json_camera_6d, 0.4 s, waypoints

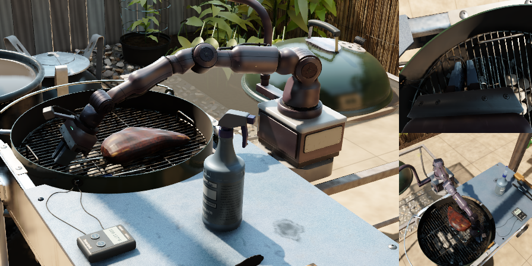R -354 64 1653, -60 77 21, -46 -54 70, 10. Camera 1641, 2 -90 -44
{"arm": {"position": [-0.354, 0.064, 1.653], "rotation": [-0.655, -0.322, -0.684, -0.463, -0.544, 0.699], "gripper": 0.010}}

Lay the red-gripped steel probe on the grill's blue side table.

{"arm": {"position": [-0.327, 0.033, 1.597], "rotation": [-0.687, -0.365, -0.628, -0.401, -0.531, 0.747], "gripper": 0.000}}
